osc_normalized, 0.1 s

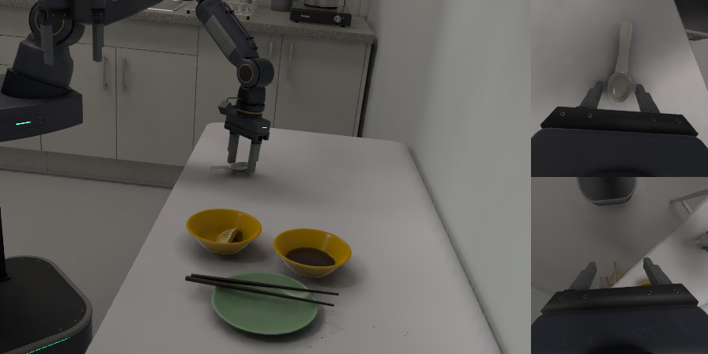R 439 72 1049, 0 0 -100, 0 100 0, 86. L 491 470 773, 0 -10 -100, -100 -6 0, 60. Camera 1522 -414 1308, -67 63 -38, 65 75 9

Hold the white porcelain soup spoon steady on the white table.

[0.001, 0.006, -0.008, 0.015, -0.006, -0.013, 0.16, 0.001, -0.006, 0.059, 0.000, 0.000, 0.000, -0.04]
